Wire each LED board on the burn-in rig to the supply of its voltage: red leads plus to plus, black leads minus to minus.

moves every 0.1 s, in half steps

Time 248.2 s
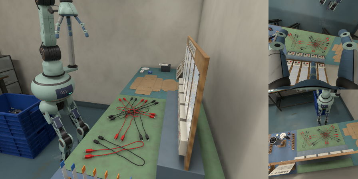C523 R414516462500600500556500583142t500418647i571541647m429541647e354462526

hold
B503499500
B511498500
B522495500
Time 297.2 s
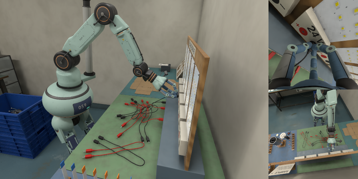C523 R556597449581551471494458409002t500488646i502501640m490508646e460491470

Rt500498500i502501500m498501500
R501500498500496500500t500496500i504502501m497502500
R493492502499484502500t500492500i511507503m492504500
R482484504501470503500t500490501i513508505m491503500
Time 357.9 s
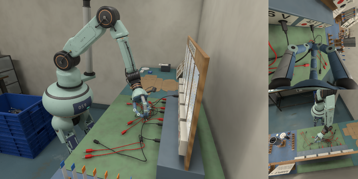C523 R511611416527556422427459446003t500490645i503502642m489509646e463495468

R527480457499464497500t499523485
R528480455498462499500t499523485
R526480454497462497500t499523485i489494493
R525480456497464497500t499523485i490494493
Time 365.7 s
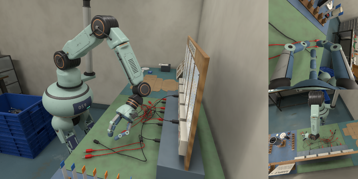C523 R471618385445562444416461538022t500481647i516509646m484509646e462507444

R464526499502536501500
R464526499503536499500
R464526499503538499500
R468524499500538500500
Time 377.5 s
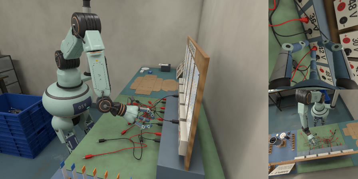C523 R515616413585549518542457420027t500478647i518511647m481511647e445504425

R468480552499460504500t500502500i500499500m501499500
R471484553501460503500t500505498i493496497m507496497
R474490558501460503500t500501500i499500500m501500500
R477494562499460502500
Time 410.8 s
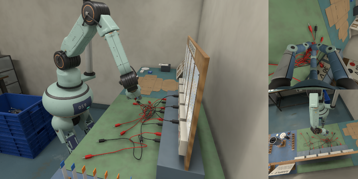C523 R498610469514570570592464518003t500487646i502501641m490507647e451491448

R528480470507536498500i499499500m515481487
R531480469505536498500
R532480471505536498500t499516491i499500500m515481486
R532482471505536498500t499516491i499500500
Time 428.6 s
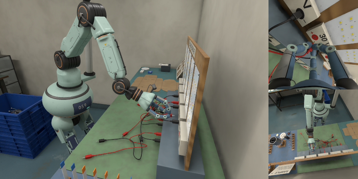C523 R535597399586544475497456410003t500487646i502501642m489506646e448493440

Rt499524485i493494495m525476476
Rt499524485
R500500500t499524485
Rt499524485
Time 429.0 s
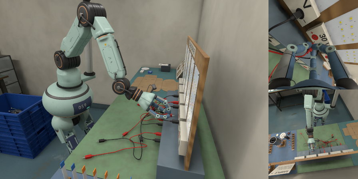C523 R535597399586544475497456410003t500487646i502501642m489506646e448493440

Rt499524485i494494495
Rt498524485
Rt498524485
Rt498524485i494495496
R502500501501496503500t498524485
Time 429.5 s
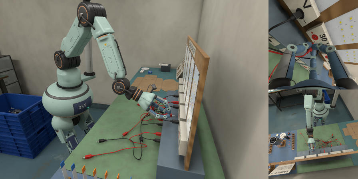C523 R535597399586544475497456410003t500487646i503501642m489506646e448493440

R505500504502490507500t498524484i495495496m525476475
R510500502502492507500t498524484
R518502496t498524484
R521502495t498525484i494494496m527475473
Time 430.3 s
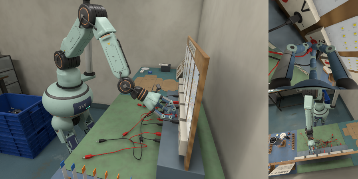C523 R542597398586547480503457410003t500487645i503501642m489506646e450495440

R526504493t498525484i495495496
R524502492t498526483
R522504493t500524486i481490483m530484477
R510504497
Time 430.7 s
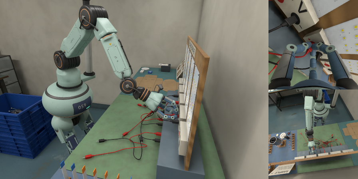C523 R544597398585548480503457410003t500486645i503501642m489505646e451496440

R501504498
R498502499
R498502499
hold
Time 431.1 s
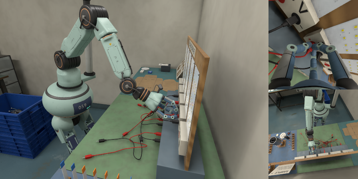C523 R543598398586547480503457410003t500487645i503501642m490507646e450496440

hold
R503502497t500512494i490494493m516490490
Rt500499500i499500500m501500500
Rt500498500i502501500m498501500
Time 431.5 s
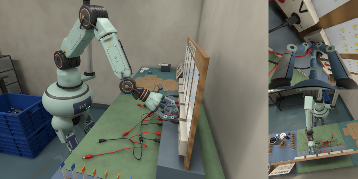C523 R543598398586547480502457410004t500486646i503501642m489507646e450496440

R503500499500502500500t500496500i504503501m497502500
R497492503499514502500t500492500i512507502m492504500
R491484507501530503500t500491500i514508504m491504500
R484478513503536503500i512507503m494503500
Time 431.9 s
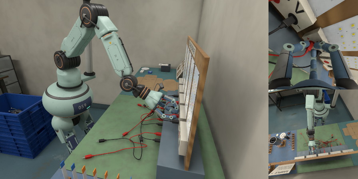C523 R542596398583548471493457410021t500478646i512506643m483511646e450493444

R478476518500538504500t500499500i507505503m497501500
R471478521500538504500i504503502
R465484525503538503500t500504500i499500501m503498500
R460492528503538503500t500504500
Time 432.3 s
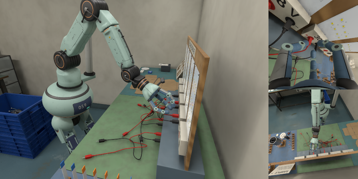C523 R536591401570551450469458414029t500477646i519511646m481512646e449486453

R457500529503538503500t500502500i500499500m501499500
R458508527503538503500t500505498i493495497m507496497
R459514525500538504500t500501500i499499500m501499500
R461520524500538504500t500504498i493496497m507496497
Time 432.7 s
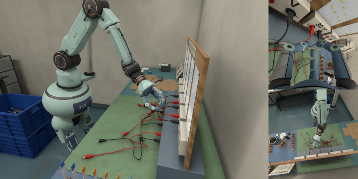C523 R526593407553553434448459425018t500482645i514508645m486509645e450484461

R461524524503538503500t500509496i489494494m511493494
R461528524503540503500t500501500i498499500m501499500
R464528523503540503500t500503500i496498499m504498499
R466530522504538501500t500494504i509505505m491505505
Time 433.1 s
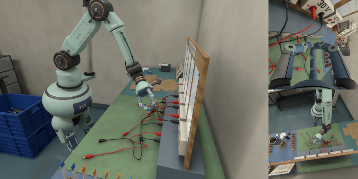C523 R517598411531556423429459442008t500485644i509505643m490506643e455487466

R467532520504538501500m493504503
R468534518503538503500
R470534518504538501500
R472536517502538501500
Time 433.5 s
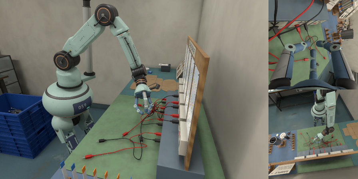C523 R510605415510558419417460461021t500482647i516509647m484509646e461493469

R471538515502538501500
R471538515504538501500
R473538515504538501500
R475540514504536500500
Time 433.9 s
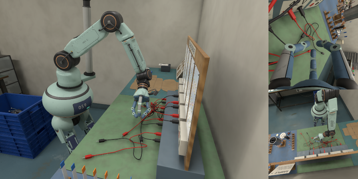C523 R502614419484560422409460488022t500481647i516509647m484510646e468501470

R476542512504536500500
R477540511503538499500
R480538507503538499500
R485532505504536500500
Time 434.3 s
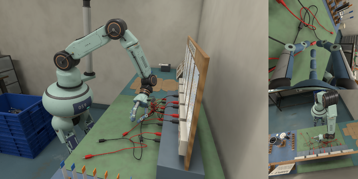C523 R496623422463562430409461513022t500481647i516509647m484510646e473510468

R490528503504536500500
R493522497503538499500
R496516494503536499500
R499508497503522499500
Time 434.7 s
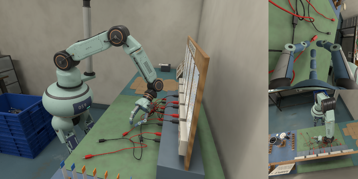C523 R494628422448563443415461534022t500481647i516509647m484510646e476518464

hold
hold
hold
R478502479498502499500
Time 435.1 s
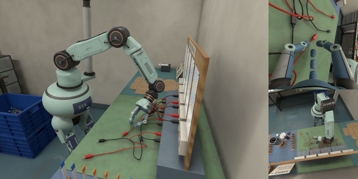C523 R494628422445564447417461539022t500481647i516509647m484510646e476519464

R458508459498504499500
R459520461500504500500
R474528478
R483526487
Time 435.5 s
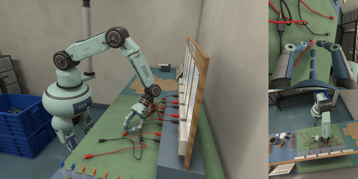C523 R486632415444564448418461541022t500481647i516509647m484510646e475519458

R487518489
R489512489
R492508493t500506500i495498500m504498500
R497506497
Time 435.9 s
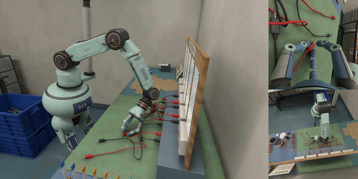C523 R484635413444564448418461541022t500481647i516509647m484510646e475521457

R498506499t500506500i495497500m504498500
R500504500t500501500i495497500m500499500
R500504500t500504497i495497497m504496497
Rt500508495i491495494m509493494
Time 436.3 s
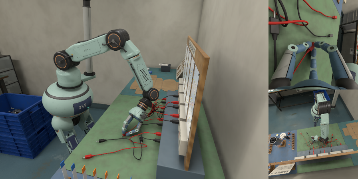C523 R484636413444564448418461541011t500487647i510506647m487509646e475521456

Rt500511494i489494492m513491492
R500502500
R500500500i495497497m511490494
R502494501t500509496
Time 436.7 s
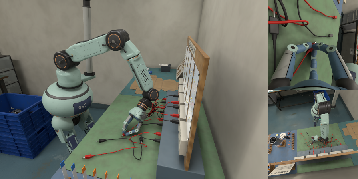C523 R484636413444564448418461541005t500488645i505503642m488509645e475522456

R503486503
R504476506
R506474507i497498498m510489493
R505482504
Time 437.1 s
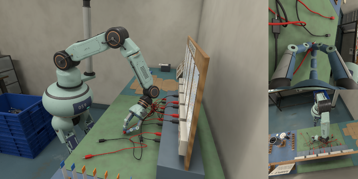C523 R485632414444564448417461541004t500488646i503502642m489509646e474518457

hold
hold
Ri497499498m510488492
R503498499499498502500t500512493i494497496m513486490
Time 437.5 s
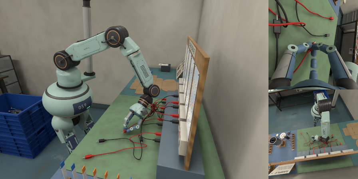C523 R485631414444564448418461541004t500488646i503502642m488509646e474518458

R514486503497484501500t500519489i486493490m521482483
R526470505497470501500t500522486i483491487m525480479
R537450499497464501500t500523486i484491487m525479478
R544432491497462501500
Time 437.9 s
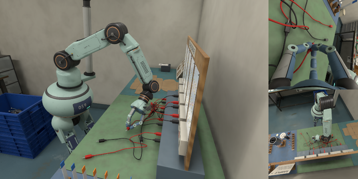C523 R489626414452563439413461529002t500488646i501501641m489508646e472512461

R543420493497462501500i486492489
R539418500497464501500
R537418514496464500500
R537420527496462500500
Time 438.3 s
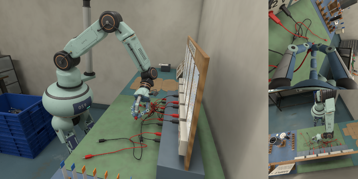C523 R499609413471561427408461504002t500488646i501501641m489508646e465498467

R534428541496464500500t500522487i487492490m524478479
R532434552496464500500
R532442563497464501500
R531450571497464501500i488493490m523478478
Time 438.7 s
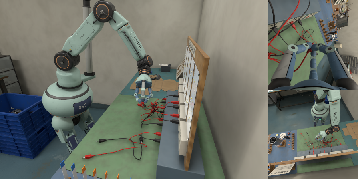C523 R508592424495559419412460476002t500488646i501501641m489508646e457487475

R531460578496464499500
R530470580496464499500t499522486i489494491m523478479
R531478582498464499500
R535484584498464499500t499522486i490494492
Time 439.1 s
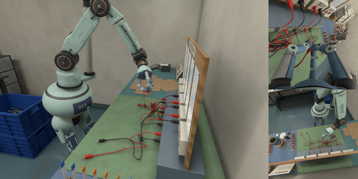C523 R516584442519557420421460453002t500488646i501501641m488507646e451480483

R537490582496464499500
R537496582496464499500
R539502583497462497500
R543506580499462497500
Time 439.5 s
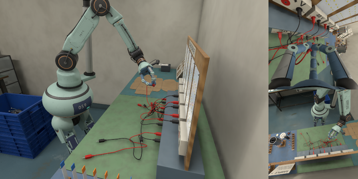C523 R525583461541554426436459435002t500488646i501501641m488507646e449479490

R548512578498462499500t499523485i490495493m523477478
R550516572497464497500
R553520569499464497500
R556522566499462497500
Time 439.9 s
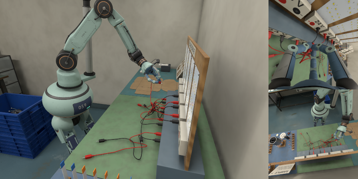C523 R536586478560552439456458421002t500488646i501501641m488507646e452482495

R562528562499462497500
R566532552499462497500t499523485i491495494
R570532541500462496500
R567530527500462496500
